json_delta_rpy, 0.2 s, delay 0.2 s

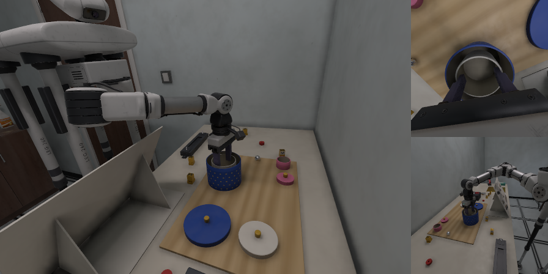R 687 -15 90, 0 0 -100, -26 -96 0, 65. Base. Camera 874 -580 461, -37 84 -40, 93 37 -9

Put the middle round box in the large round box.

{"arm": {"position": {"x": 0.1, "y": 0.0, "z": -2.6}, "grip": 0.61}}
